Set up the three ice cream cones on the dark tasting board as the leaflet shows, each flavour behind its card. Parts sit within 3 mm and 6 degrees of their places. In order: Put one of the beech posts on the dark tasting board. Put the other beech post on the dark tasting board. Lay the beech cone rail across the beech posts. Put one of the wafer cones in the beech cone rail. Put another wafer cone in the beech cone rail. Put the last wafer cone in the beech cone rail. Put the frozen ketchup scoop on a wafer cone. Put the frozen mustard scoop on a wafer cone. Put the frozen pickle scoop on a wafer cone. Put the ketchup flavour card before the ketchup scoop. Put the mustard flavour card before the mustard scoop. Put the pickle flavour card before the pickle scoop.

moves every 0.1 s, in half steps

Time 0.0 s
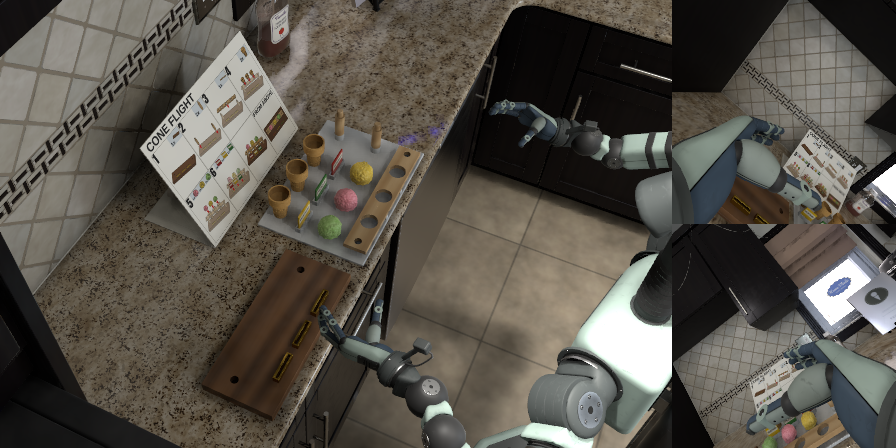C552 R602813564418485445451470581081t513490603i518589604m503590605r489590602e710807544 L513802440485496599599497515080t513510603i518411604m503411605r489410602e568829336

R502498498 L502498498
B504502503
B513507511
B526514523
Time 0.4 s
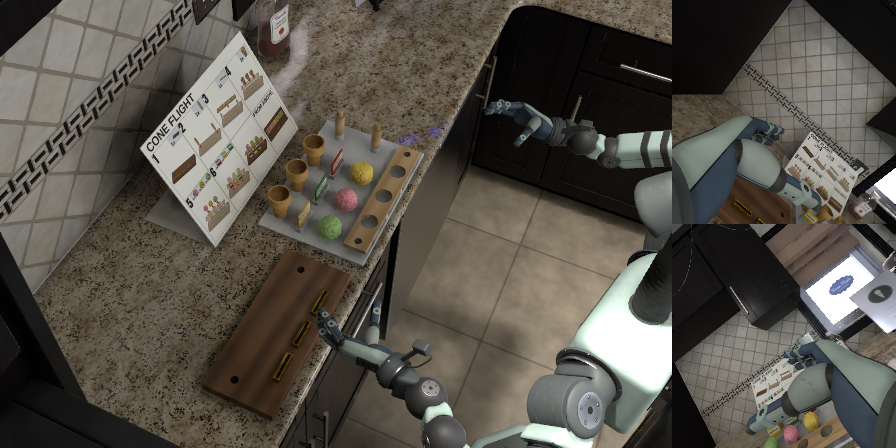C552 R597812564419485443449469580081t513490603i518589604m503590605r489590602e706807545 L511801438483496598599497517080t513510603i518411604m503411605r489410602e567829336

B537521533
B546527541
B551530545
B553531547
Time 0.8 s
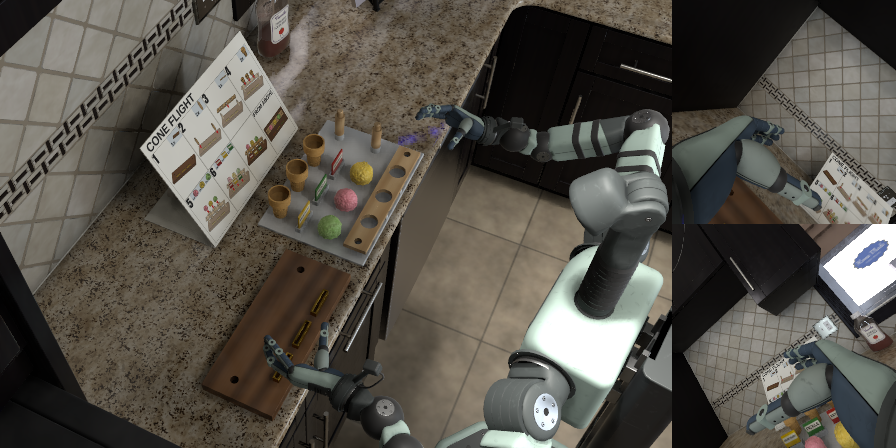C552 R556813560427486434439470574081t513490603i518589604m503590605r489590602e672807554 L486802425471496596596496529080t513510603i518411604m503411605r489410602e557829331

B550529545
B545526541
B536521533
B525514522
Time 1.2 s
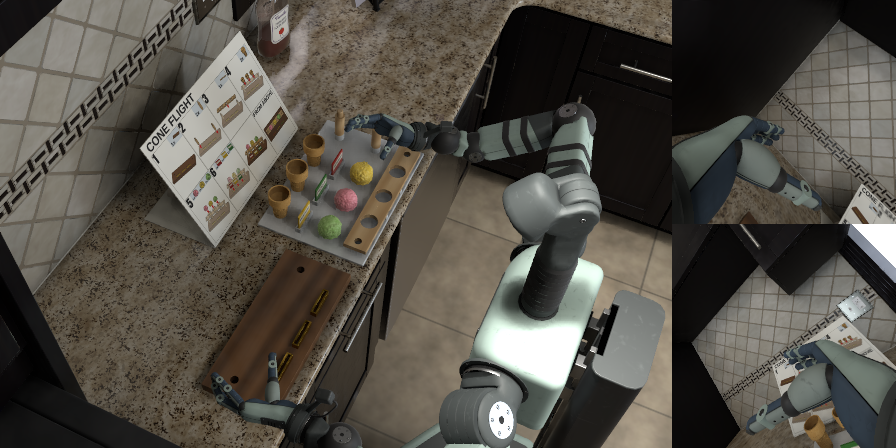C552 R522813552434486426432470566081t513490603i518589604m503590605r489590602e636807559 L467803410461496592592496539080t513510603i518411604m503411605r489410602e548829324

B512506511
L512494502
hold
hold
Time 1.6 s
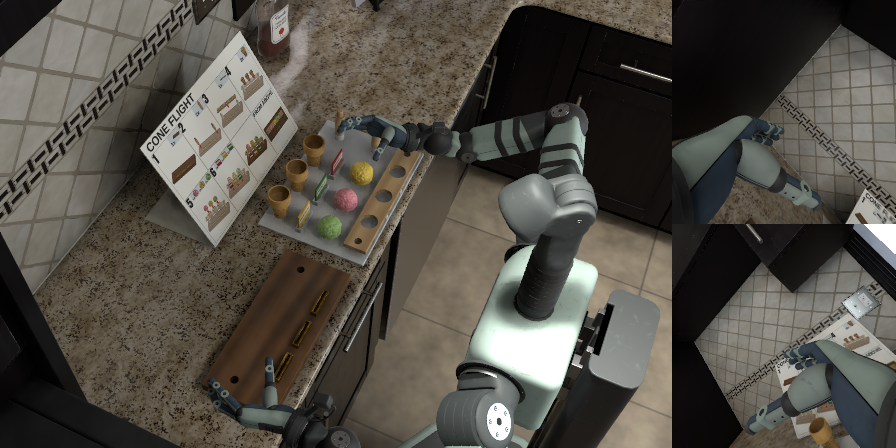C552 R521812552435485425431470566081t513490603i518589604m503590605r489590602e630808560 L468802409460496591592497540080t513510603i518411604m503411605r489410602e547829323

hold
hold
hold
hold
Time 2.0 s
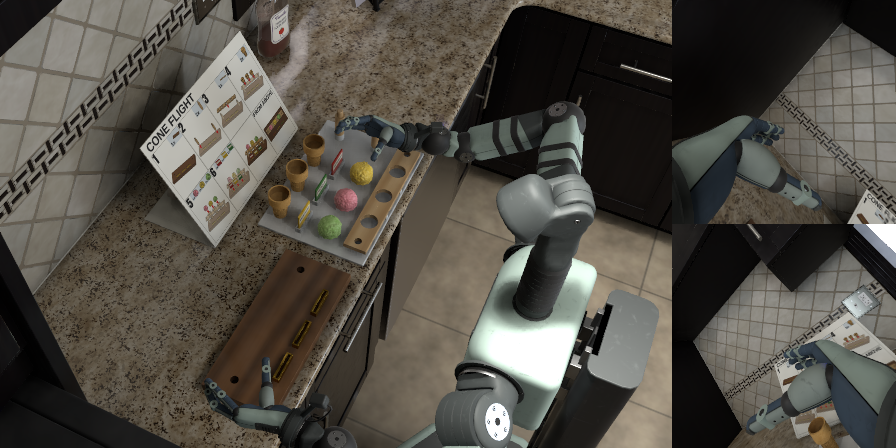C552 R519813552435486425431470566081t513490603i518589604m503590605r489590602e629807560 L466802409460496591592496540080t513510603i518411604m503411605r489410602e547829323

hold
hold
hold
R507506511 L507504493496504501500
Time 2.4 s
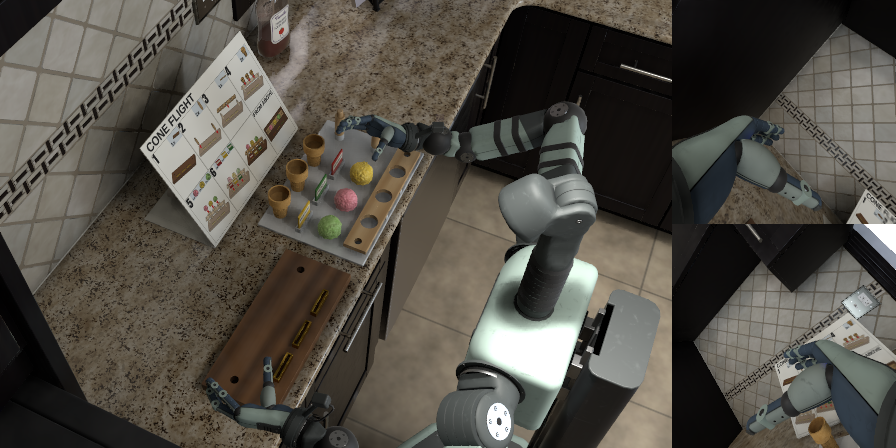C552 R520813552435485425431470566081t513490603i518589604m503590605r489590602e630807560 L467802409460496592592497540080t513510603i518411604m503411605r489410602e547829323

R511514524500502498500r500499500 L514508488492508503500
R516518532503504494500t500501500i500499500m500499500 L514504490485512504500
R519516535503506490500e549562483 L509500495481516503500
R515514526504508486500t500502501i500498501m500497500r500498500e560594474 L505498497479520505500
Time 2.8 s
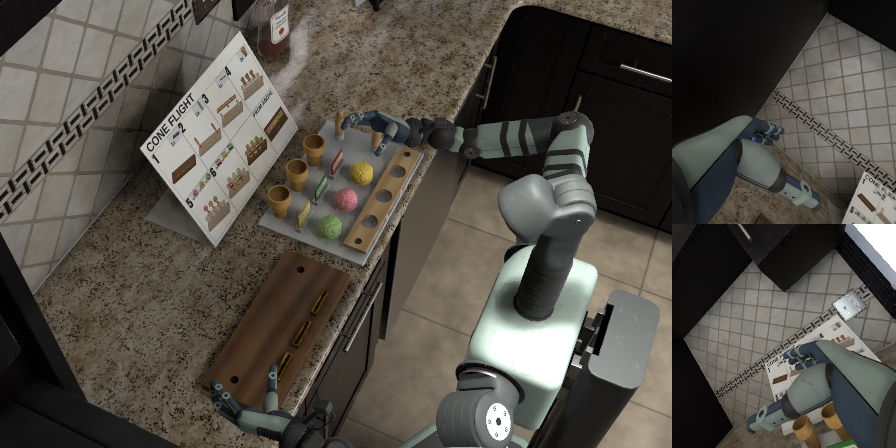C552 R522817559432490427432472568081t513491603i518588604m503589605r489589602e635813559 L469804407469506595595503530080t513510603i518411604m503411605r489410602e550831322

R512510518505510480500e548574474 L505500497477520505500
R510506514507512477500t500503501i500497501m500499500r500499500e533534480 L505500495477518505500
R510510516508514473500t500503501r500498500e527522483 L505500495477520505500
R512508518508516471500t500507502i500497501m500499500r500496500e520516487 L505500493475522507500
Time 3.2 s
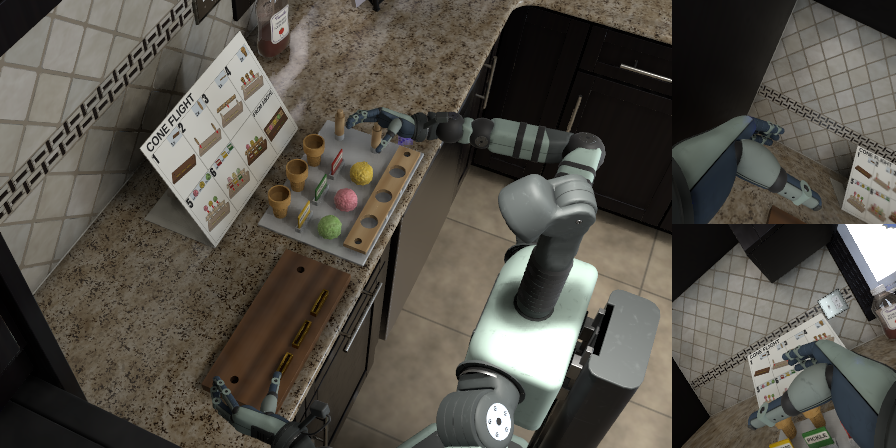C552 R524819563425505434434480573080t513494605i518585606m503587605r490586602e643824554 L470804406483521596598510515080t513510603i518411604m503411605r489410602e548829322

R515512524510518469500t500501500i500500499r500499500 L505502495471524506500
R517516527510518469500t500502500i500497500m500496500r500498500 L507500495471526506500
R516518530508518469500t500502499i500498499m500495500r500496500 L509500495471526506500
R515518534508518469500t500503500i500501499m500495500 L509502493471524506500
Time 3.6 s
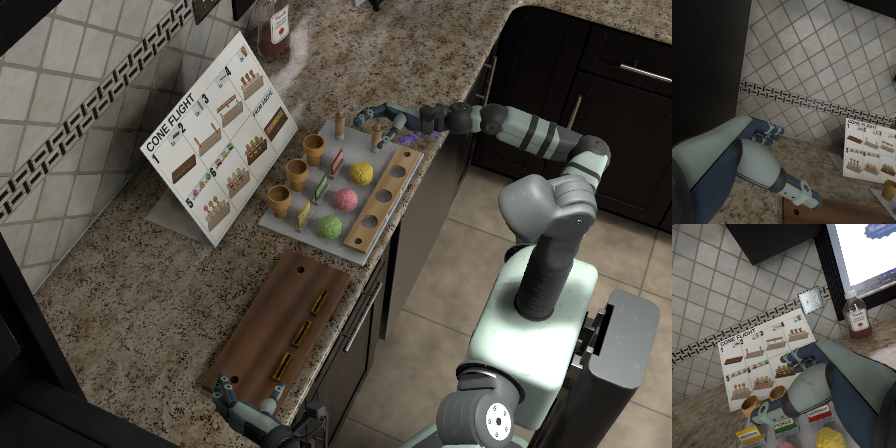C552 R526823569421527445441489580071t513498605i517579607m503582605r490582602e646825553 L472805405499541591599516494080t513510603i518411604m503410605r489410602e544824322

R517518537510516469500t500503499i500503498m500495500r500496500 L509504495471524506500
R517520537510516469500t500503500i500502498m500496500r500497500 L509502495473526506500
R517522537508518469500t500503500i500499498m500496500r500496500 L509502495473526508500
R517520537508518469500t500508501i500502500 L508502497471524508500
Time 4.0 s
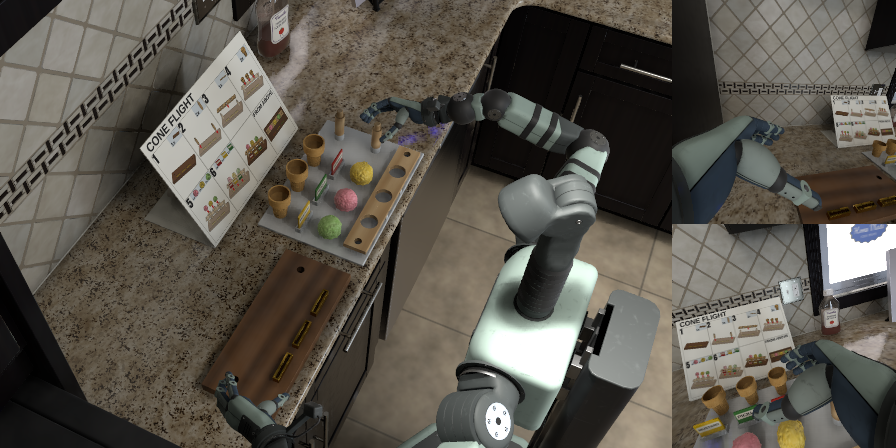C552 R530829578423548458450496586064t513502605i517579606m503577605r490578602e644821554 L474807404513559580595517472080t513510603i518411604m503410605r489410602e538818323

R515518536508518469500t500501500i500504499m500499500r500499500 L508502497471524506500
R513518534510518469500t500502500i500498499m500497500r500497500 L508500497471524506500
R512516530510518469500t500502499i500493499m500496500r500496500 L508502497471526506500
R511514526510518469500i500494499m500495500r500495500 L508502497471526508500
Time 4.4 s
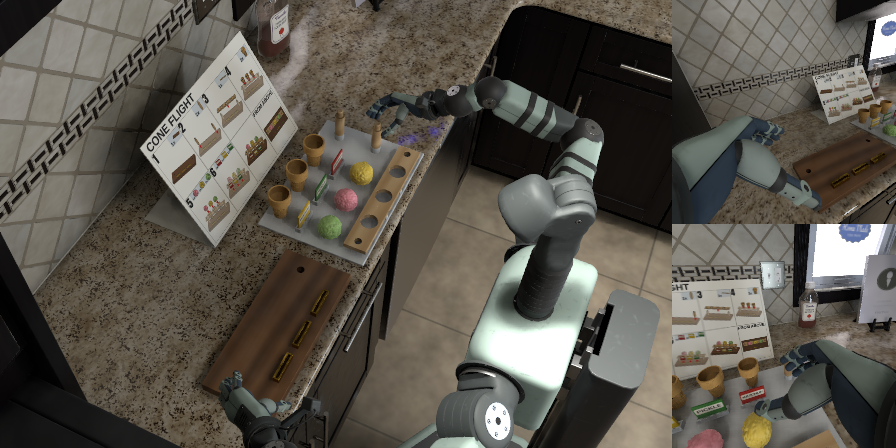C552 R532833585431567471461499592057t513506605i517576606m503574605r490574602e640815556 L475808403523575562587513452080t513510603i518411604m503410605r489410602e531810327

R511510524508518469500t500503500i500494499m500496500r500496500 L513506494471526508500
R509510519508516469500t500503500i500496500m500496500r500497500 L519510491471524506500
R508508517508514473500t500503500i500496500m500497500r500497500 L519510491475520505500
R508510515507512479500t500505500m500499500 L515508494481516505500e490476511
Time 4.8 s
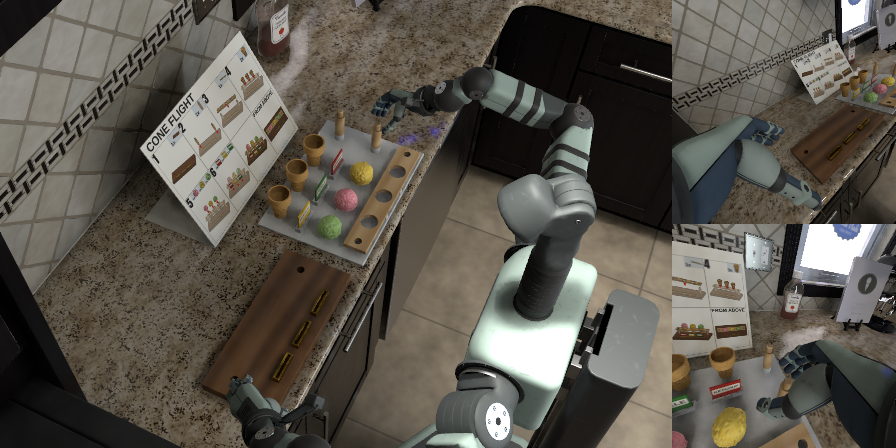C552 R534836590444581483472501596049t513509604i517571605m503569605r490570602e633807559 L479810401528586543577506437080t513510603i518411604m503410605r489410602e525804330

R508508515504510484500t500513499i500493500m500496500 L513508496483514506500e501470504
R511512524504508484500t499500500i500499500m500499500 L513506494485514504500e506466503
R519526541504508484500t500497500i500499500 L513504494485512504500e508464503
R521534551504508486500 L509504495488508502500
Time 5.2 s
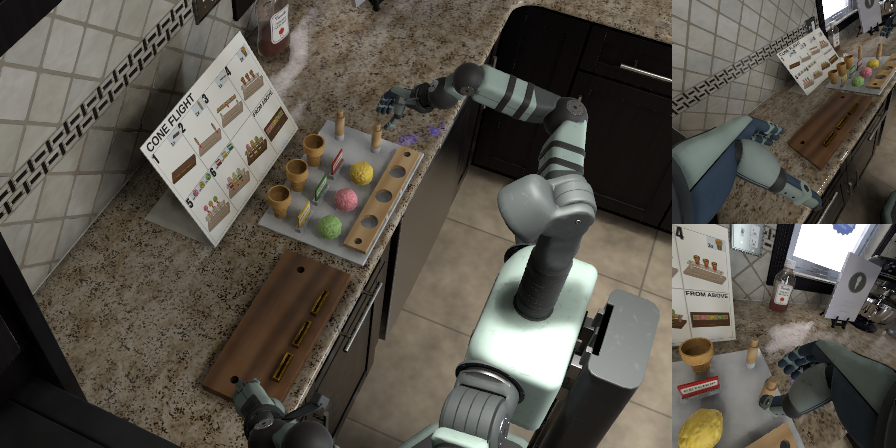C552 R537841597452587489478501598044t513512604i517568605m503568605r490569602e629803560 L481812400529591531571501430080t513510603i518411604m503410605r489410602e526798331

R518528545504508488500 L505502497494504501500
R512516530503506490500
R507506511503504494500t500499500
hold
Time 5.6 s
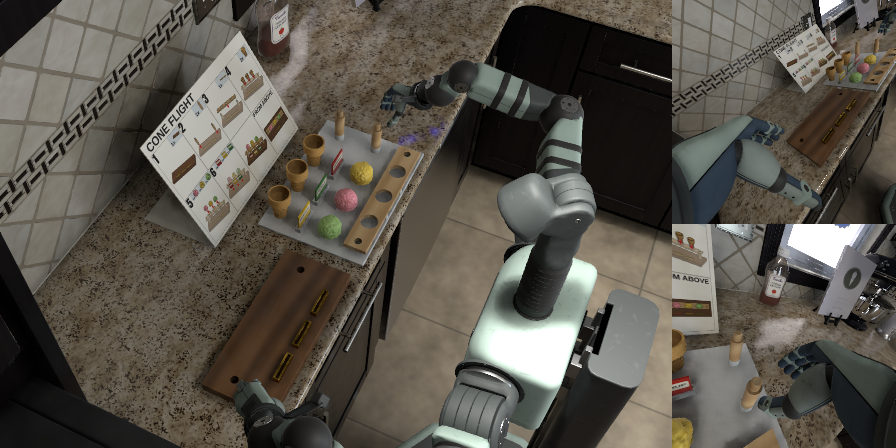C552 R539844603457590492482500598045t513510604i517568605m503568605r490569602e627802560 L481812400530591529570500429080t513510603i518411604m503410605r489410602e526796331

hold
hold
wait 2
L504498499
hold
